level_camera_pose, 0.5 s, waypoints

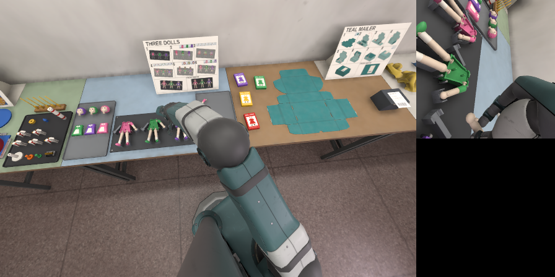R -203 689 441, 19 92 35, -90 2 44, 2, tips 15 35 125, 15 60 126, 6 44 67. Base. Head 53 66. Camera 1601, 0 91 41, 100 0 0
R449672360519592535410502544002t500500500i500500500m500500500 B500500500 E500500

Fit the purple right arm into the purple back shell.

R450672360518592534410502544000t501505498i501494499m500500499 B456500497
